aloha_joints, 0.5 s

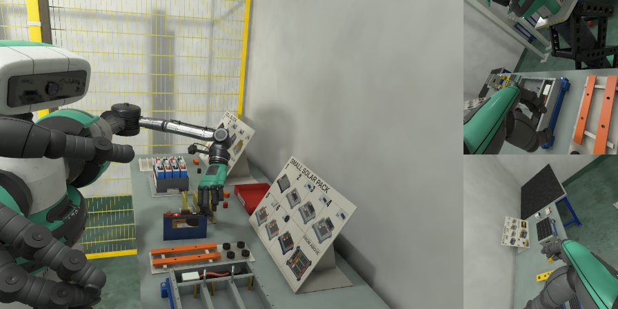R joints 70 120 -12 128 96 -84 144, 334 -405 569, 90 24 -35, 8 -91 -41, 96, tips 15 -12 123, 21 106 124, 4 106 125, -13 107 122, -28 104 102. L joints 111 88 -112 104 132 -80 -103, 371 332 183, 17 -13 -98, 35 93 -6, 26, tips 15 -27 124, 24 -67 125, 6 -67 125, -10 -40 66, -21 -39 59. Torso joints 322. Base. Camera 425 -644 700, 0 95 -33, 100 3 7
[1.938, 1.529, -1.959, 1.815, 2.296, -1.402, -1.801, 0.27, 0.015, -0.027, 0.124, 0.024, -0.067, 0.125, 0.006, -0.067, 0.125, -0.010, -0.040, 0.066, -0.021, -0.039, 0.059, 1.222, 2.088, -0.216, 2.235, 1.671, -1.464, 2.506, 1.00, 0.015, -0.012, 0.123, 0.021, 0.106, 0.124, 0.004, 0.106, 0.125, -0.013, 0.107, 0.122, -0.028, 0.104, 0.102, 0.322, 0.000, 0.000, 0.000]

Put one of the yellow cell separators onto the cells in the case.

[1.973, 1.991, -1.899, 2.037, 2.061, -1.180, -1.451, 0.27, 0.015, -0.026, 0.124, 0.024, -0.067, 0.125, 0.005, -0.067, 0.125, -0.010, -0.041, 0.066, -0.021, -0.039, 0.059, 1.222, 2.088, -0.215, 2.235, 1.670, -1.465, 2.507, 1.00, 0.015, -0.012, 0.123, 0.021, 0.106, 0.124, 0.004, 0.106, 0.125, -0.013, 0.107, 0.122, -0.028, 0.104, 0.102, 0.322, 0.000, 0.000, 0.000]
